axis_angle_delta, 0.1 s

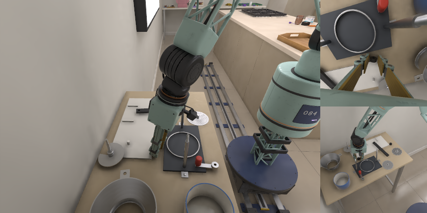R 413 -761 31, -1 -22 -98, 93 -37 7, 35. Camera 810 -715 527, -80 -6 -60, -6 100 -2

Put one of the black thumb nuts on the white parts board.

position: 0.0 0.0 0.0; rotation: -0.74 0.48 -0.47 0.2; gripper: 2.0
